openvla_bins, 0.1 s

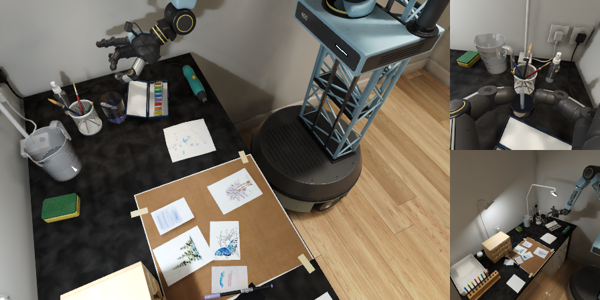R -362 -252 973, -79 60 9, -48 -71 51, 29, tips 0 -28 158, 30 124 157, 0 25 160, -30 123 159. Camera 835, 0 -58 -81

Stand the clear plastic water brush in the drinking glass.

136 121 124 131 134 124 83 128 125 131 128 128 128 128 131 130 128 128 128
